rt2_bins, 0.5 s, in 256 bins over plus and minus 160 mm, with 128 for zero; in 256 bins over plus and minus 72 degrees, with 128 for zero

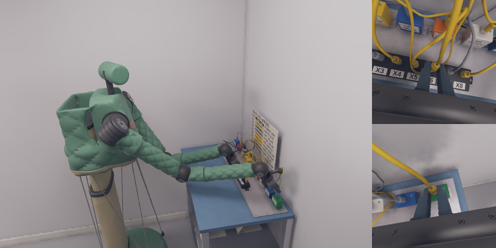R 988 -400 133, 57 0 -82, 0 -100 0, 14. L 871 -100 98, 57 1 -82, 0 -100 0, 14. Base. Camera 361 -1460 1135, 9 90 -42, 99 -13 -7

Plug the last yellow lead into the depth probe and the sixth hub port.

0 128 129 122 128 128 128 255 128 128 122 128 128 128 255 128 128 128
